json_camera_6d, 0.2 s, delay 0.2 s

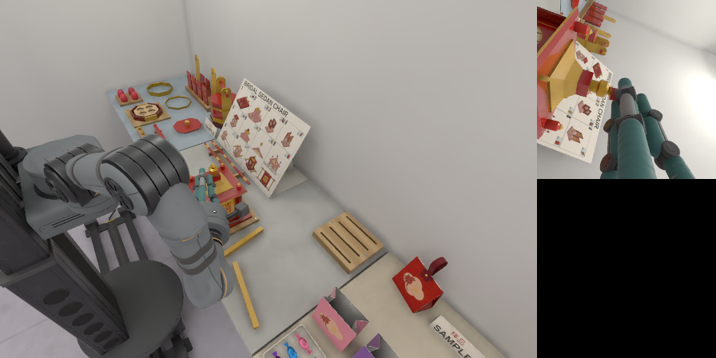R -171 -4 716, -21 -64 74, -85 -25 -46, 17. Base. Camera 1505, 5 -72 -70
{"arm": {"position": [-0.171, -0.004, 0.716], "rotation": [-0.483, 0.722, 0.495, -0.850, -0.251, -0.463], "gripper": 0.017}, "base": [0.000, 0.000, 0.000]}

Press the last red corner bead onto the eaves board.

{"arm": {"position": [-0.172, 0.048, 0.745], "rotation": [-0.537, 0.674, 0.508, -0.817, -0.266, -0.511], "gripper": 0.009}, "base": [0.000, 0.000, 0.000]}
